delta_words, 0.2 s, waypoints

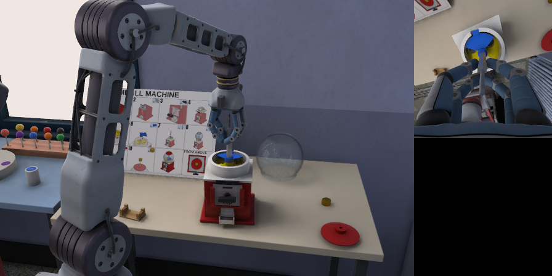R 50 475 1062, 0 100 0, 90 0 -43, 10, tips 18 -14 146, 18 13 146, -18 7 144, -18 -8 144. Base. Camera 728, -1 41 91, 100 1 0

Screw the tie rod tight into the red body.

R left 7 away 6 cw 29 close 10t500503499i500497499m500503501r500497501 B500500500
